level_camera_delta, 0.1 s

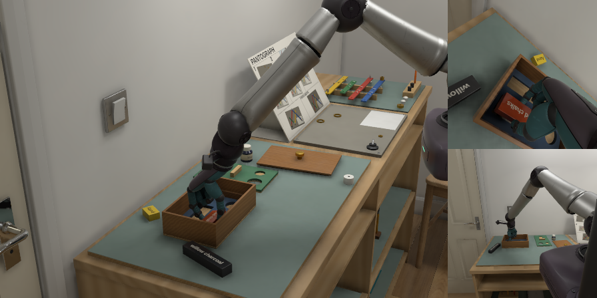R -44 718 1253, 22 97 -11, -87 25 43, 20, tips 15 23 124, 15 72 125, 6 45 63, -10 42 56, -22 42 51. Base. Camera 768, -1 40 92, 100 2 0

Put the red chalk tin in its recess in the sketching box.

R501503499503500505485t499510498i501490498m500499500r500500500l501499500 B500500500
